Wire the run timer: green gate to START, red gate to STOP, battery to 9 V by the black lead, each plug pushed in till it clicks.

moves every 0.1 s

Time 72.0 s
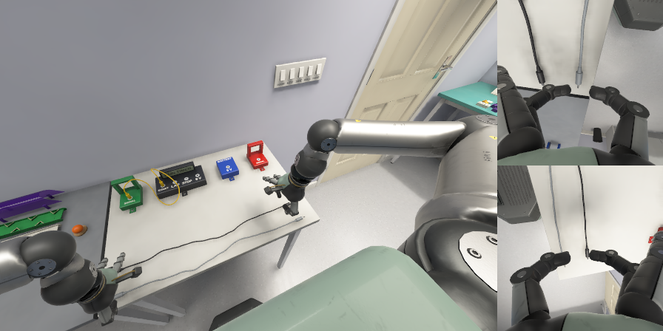C547 R532640339486598511462484591026t500477629i523603629m500521631r477601631e613557322 L406658272483598504540511409026t500523629i523397629m500479630r477397629e362558235

R536502496504490485500e498489502
R536504496504490486500e499488501
R535512496503491488500e502493497
R532521496502494491500e504497495
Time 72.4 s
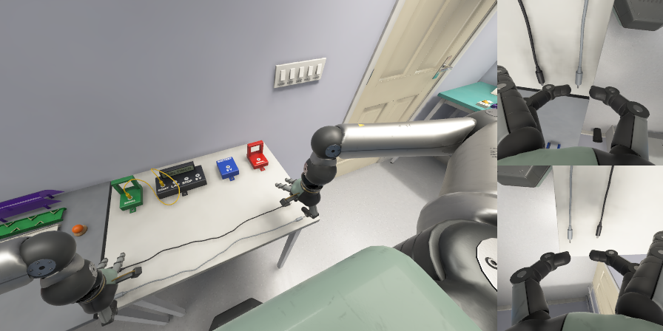C547 R548644337502599516447488584026t500477629i523603629m500521631r477601631e615553321 L406658272483598504540511409026t500523629i523397629m500479630r477397629e362558235

R522530497501497495500
R511533499
R503528499
R500520499
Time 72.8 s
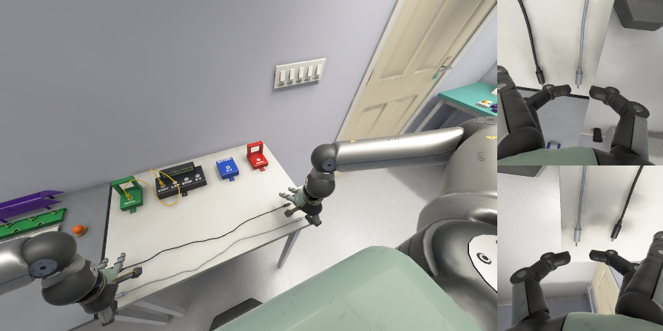C547 R553657337505599516445490583026t500477629i523603629m500521631r477601631e615556320 L406658272483598504540511409026t500523629i523397629m500479630r477397629e362558235

R499510499
hold
hold
hold
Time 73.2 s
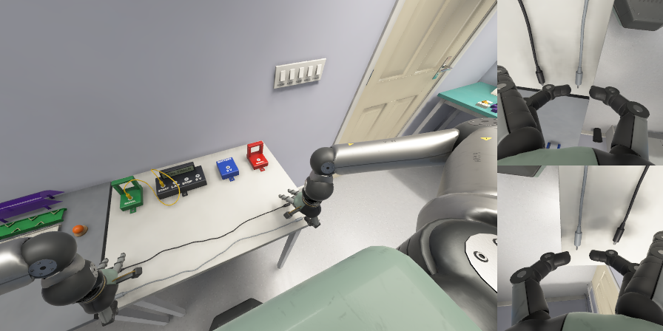C547 R553659337505599516445489583026t500477629i523603629m500521631r477601631e615557321 L406658272483598504540511409026t500523629i523397629m500479630r477397629e362558235

hold
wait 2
R499499499 L499500499
hold
hold
